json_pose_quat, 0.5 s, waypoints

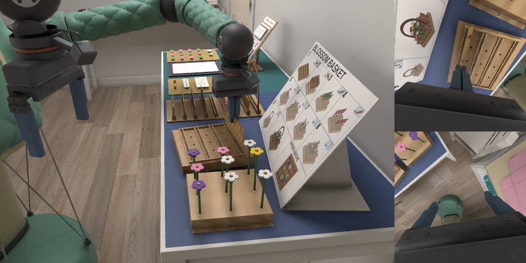R 645 -361 267, 0 0 -100, 0 -100 0, 110. L 852 68 98, 0 0 -100, -89 -45 0, 1. Camera 984 -756 516, -24 84 -48, 96 26 -3
{"right": {"position": [0.645, -0.361, 0.267], "rotation": [0.001, -1.000, 0.000, 0.001], "gripper": 0.110}, "left": {"position": [0.852, 0.068, 0.098], "rotation": [0.002, -0.852, 0.524, 0.001], "gripper": 0.001}}

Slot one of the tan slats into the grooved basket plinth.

{"right": {"position": [0.645, -0.362, 0.266]}, "left": {"position": [0.853, 0.068, 0.096], "rotation": [0.002, -0.851, 0.525, 0.000], "gripper": 0.000}}
